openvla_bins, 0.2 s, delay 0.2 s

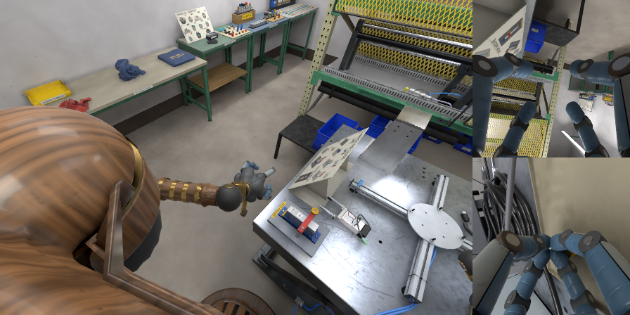R 918 605 645, 43 90 -5, 41 -15 90, 4, tips 0 -13 178, 12 -2 177, -1 10 177, -13 -1 178. L 109 85 846, 47 -13 87, -71 53 46, 72, tips 0 46 179, 46 0 179, 0 -45 178, -45 0 179. Base. Camera 925, 0 -65 -76

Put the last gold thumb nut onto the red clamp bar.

129 120 120 136 111 119 1 128 128 128 129 128 128 128 128 128 128 128 128 128 128 128 128 128 128 94 128 128 128 128 128 128 128 128 128 128 128 128 128 128 128
